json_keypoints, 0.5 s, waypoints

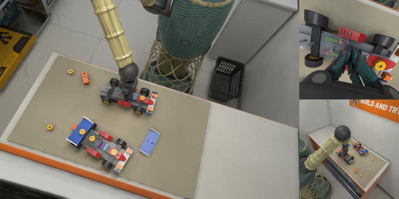R 565 -225 84, 0 0 -100, 3 100 0, 6. Base. Camera 1020 -96 1083, -42 -1 -91, -26 96 11
{"arm": {"points": [564.3, -225.1, 204.4, 564.2, -238.3, 84.4, 565.0, -212.3, 84.3]}, "base": [0.0, 0.0, 0.000]}

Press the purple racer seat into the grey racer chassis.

{"arm": {"points": [564.3, -225.5, 200.0, 564.4, -235.8, 80.0, 565.0, -215.4, 80.0]}}
